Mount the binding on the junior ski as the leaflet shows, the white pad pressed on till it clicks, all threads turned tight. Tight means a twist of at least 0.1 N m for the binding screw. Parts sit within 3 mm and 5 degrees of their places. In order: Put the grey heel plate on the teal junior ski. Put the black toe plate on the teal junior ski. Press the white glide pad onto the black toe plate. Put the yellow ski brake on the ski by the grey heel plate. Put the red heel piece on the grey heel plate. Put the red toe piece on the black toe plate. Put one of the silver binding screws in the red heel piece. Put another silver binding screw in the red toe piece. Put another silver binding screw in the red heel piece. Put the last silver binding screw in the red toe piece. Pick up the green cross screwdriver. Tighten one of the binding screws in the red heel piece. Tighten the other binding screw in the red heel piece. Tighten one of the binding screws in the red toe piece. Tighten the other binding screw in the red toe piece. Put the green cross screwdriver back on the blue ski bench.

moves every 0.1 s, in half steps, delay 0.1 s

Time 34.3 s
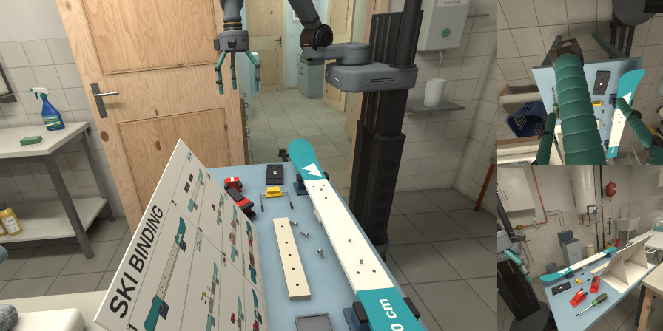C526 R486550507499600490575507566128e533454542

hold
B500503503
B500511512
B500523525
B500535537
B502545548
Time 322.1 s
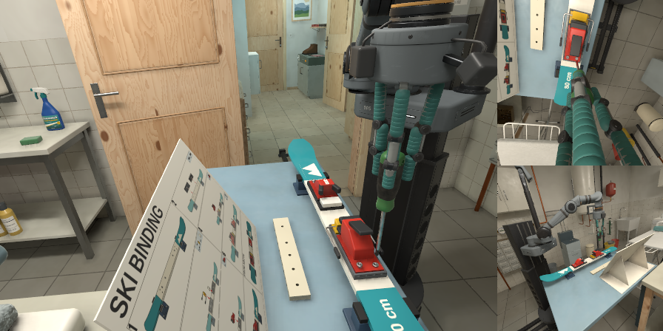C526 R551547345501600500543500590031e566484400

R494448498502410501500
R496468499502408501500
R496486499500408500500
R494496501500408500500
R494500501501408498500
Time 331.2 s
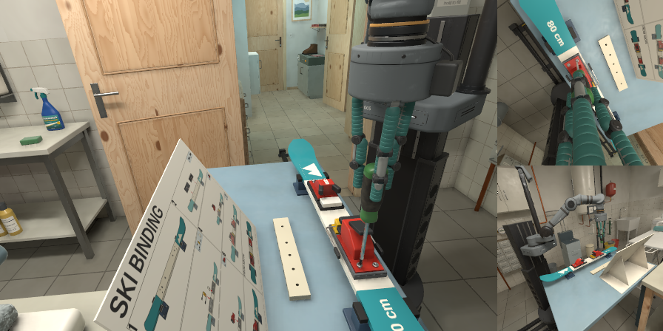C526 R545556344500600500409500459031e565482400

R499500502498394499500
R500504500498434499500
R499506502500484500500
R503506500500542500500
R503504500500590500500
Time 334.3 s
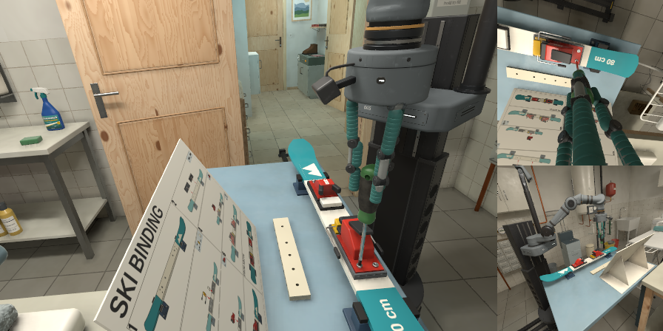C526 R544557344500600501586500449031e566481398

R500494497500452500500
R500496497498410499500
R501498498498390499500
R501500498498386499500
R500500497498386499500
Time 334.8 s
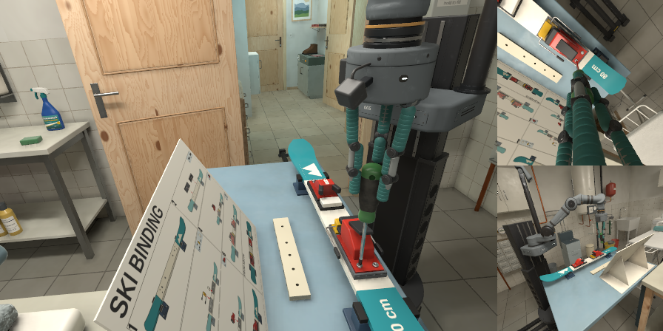C526 R544556344501600501600499503031e565482398

R501500498498386499500
R501498498498386499500
R504498498498386499500
R503500500498388499500
R503500500500386500500e497506503
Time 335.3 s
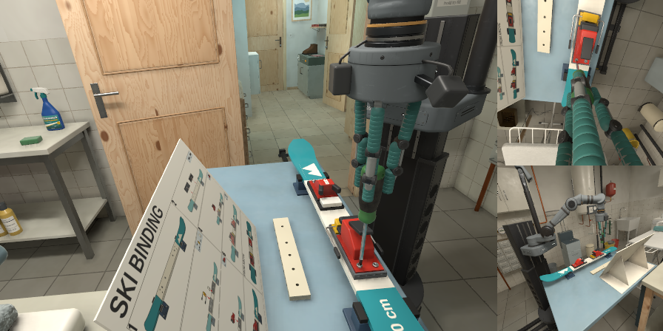C526 R545556343501600500536500593031e565482398

R502500501500386500500
R502500501498386499500
R502500501500386497500
R503500503500386497500
R502500501500386500500
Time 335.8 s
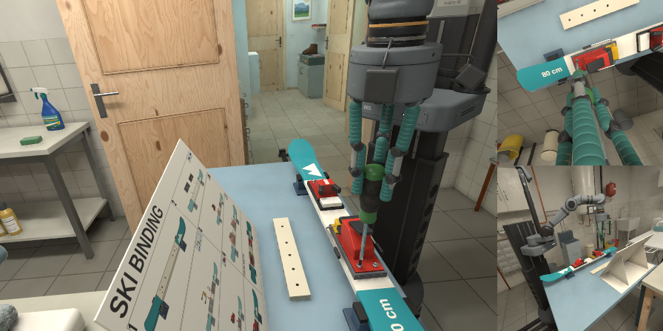C526 R545556344501600500444500583031e565483399

R500500503498386499500
R500500503498386499500
R500500503500386500500
R499500502500386500500
R499500502501386498500
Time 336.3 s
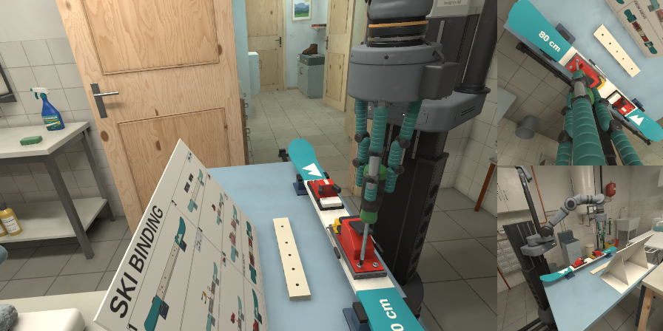C526 R545556344500600500400500490031e565482400

R497500503501386498500
R497500503500394500500
R499504502500434500500
R500506500500484500500
R501506498500544500500
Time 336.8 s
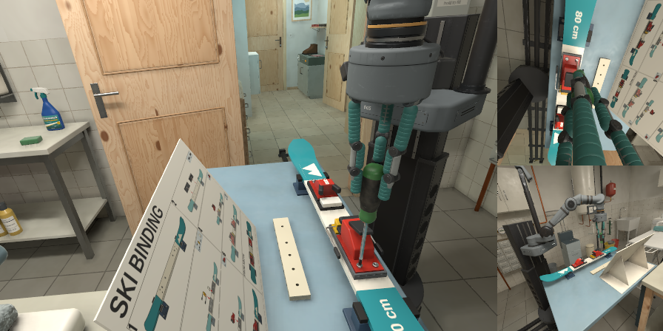C526 R545556345500600501448501414031e564482400

R503504500500590500500e497504503
R501504498500610500500
R501504498500614500500
R503504497500616500500
R503504497500616500500
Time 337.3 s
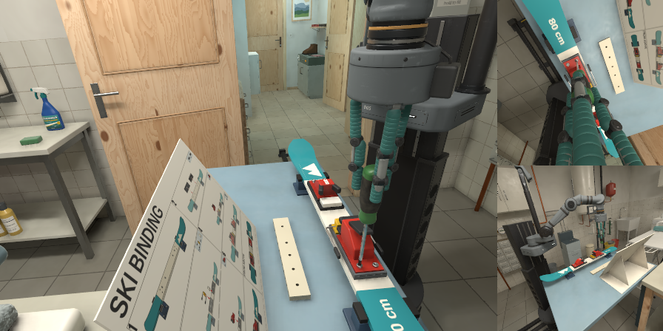C526 R545557344500600500401500484031e565483400

R501504496500616500500
R500504497500616500500
R500504497500616500500
R500504497500616500500
R498504496500616500500e496508499
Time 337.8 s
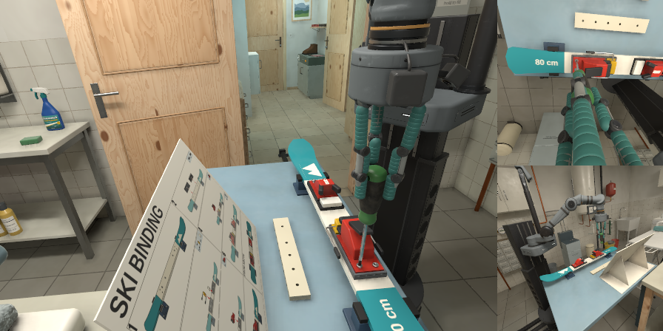C526 R545557344500600501430499572031e565483399

R498504496500614500500
R498504499500614500500
R498504499500616500500
R498504499500616500500
R498504499500616500500
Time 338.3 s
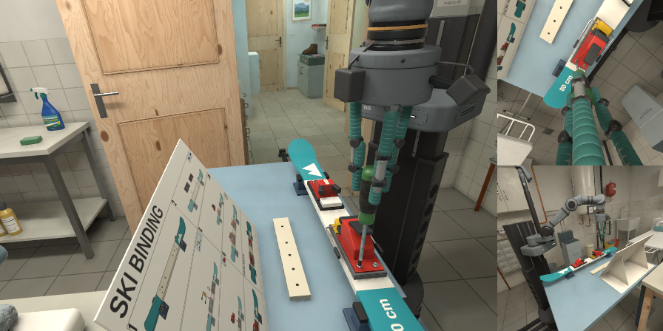C526 R544557344500600501529499596031e565483398

R498504499500616500500
R498504499502616501500
R500504500502616501500
R500504500500616503500e498500506
R500504500500614503500
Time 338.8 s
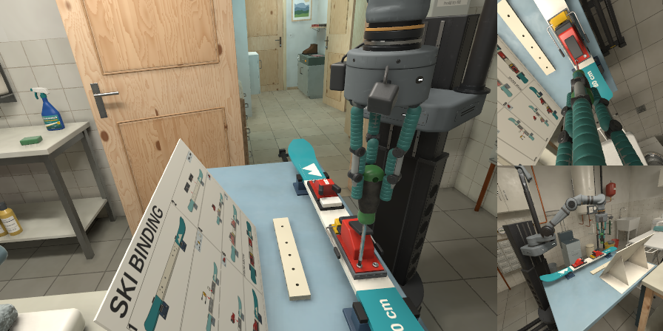C526 R544557344501600501598499520031e565482398

R499504502500608500500
R497504500500568500500
R501504498500526500500
R501504498
R500504500500500500500
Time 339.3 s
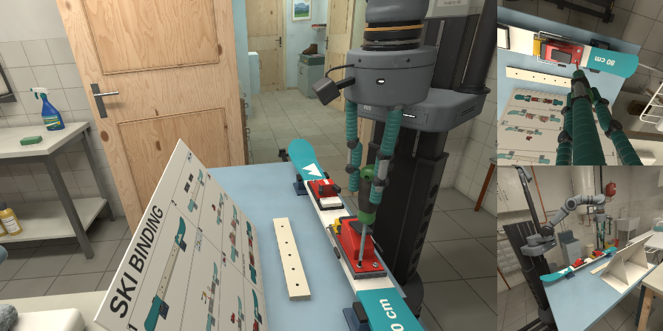C526 R544557344500600500586500449031e565482399

hold
hold
R500500497
R500496497500492500500
R500494497500452500500
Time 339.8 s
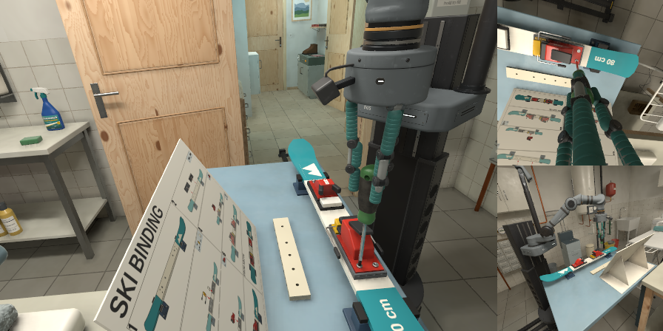C526 R544557344501600501586500449031e565482399

R500496497498410499500
R501498498498390499500
R501500498498388499500
R501500498498386499500
R501500498498386499500
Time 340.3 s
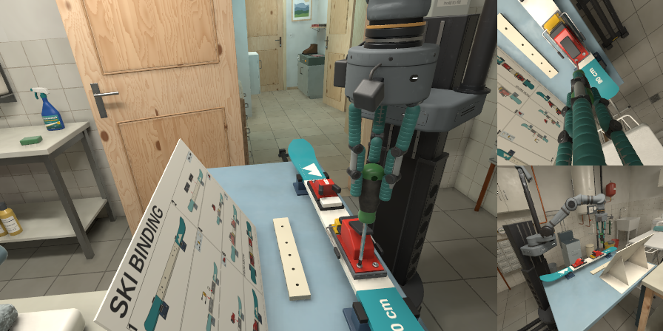C526 R544556344500600500594499534031e565483398

R501498498498386499500
R501498498498386499500
R503500500498386499500
R503500500498386499500
R503500500498386499500
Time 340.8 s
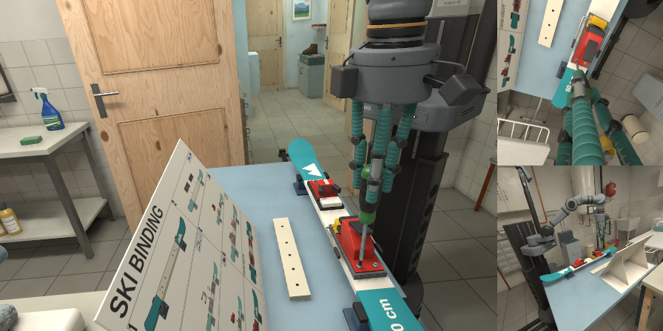C526 R544556344500600500515500599031e565483399

R503500500498386499500
R502500501498386499500
R502500501498386499500
R502500501498386499500
R502500501500386500500
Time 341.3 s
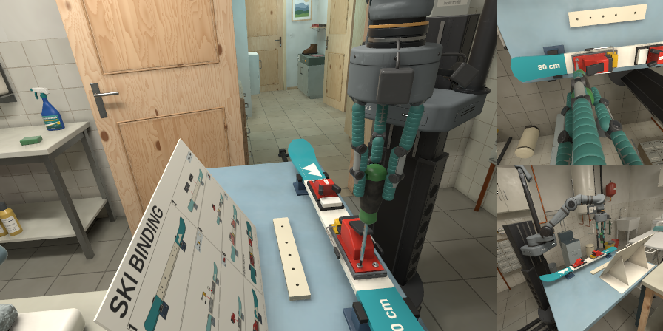C526 R545556344501600500421500561031e565482399

R500500503500386500500
R500500503500386500500
R497500503500386500500
R497500503501386498500
R499500502501386498500
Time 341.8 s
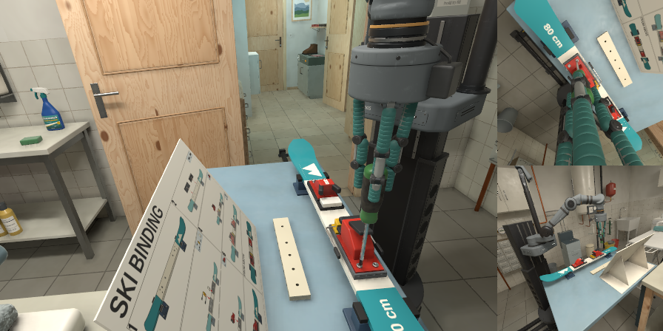C526 R545556344500600500405500469031e565482400

R497500500500394500500
R499504502500434500500
R500506500500484500500
R501506498500544500500e496508502
R501504498500590500500
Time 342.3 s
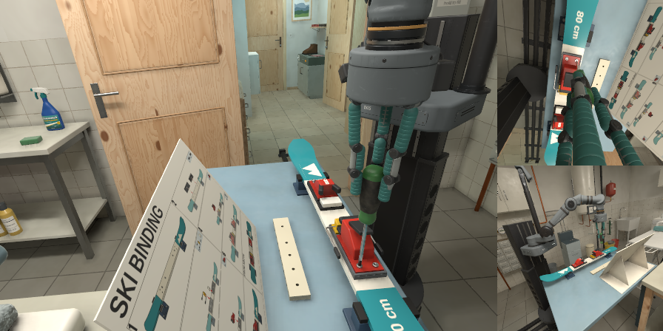C526 R545557345500600501444500417031e564483400

R501504498500610500500
R501504498500616500500
R503504497500616500500
R503504497500616500500
R501504496500616500500
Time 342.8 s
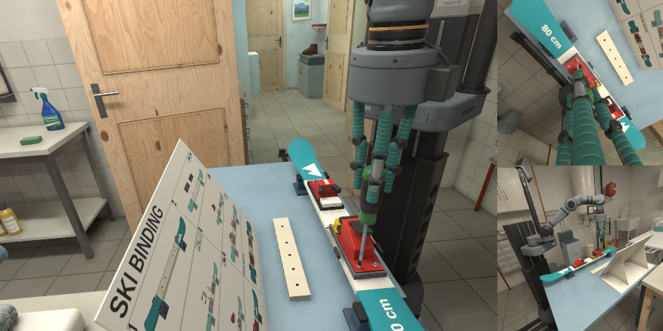C526 R545557344500600501400500505031e565483399

R500504497500616500500
R500504497500616500500
R500504497500616500500e497506500
R500504497500616500500
R498504499500616500500
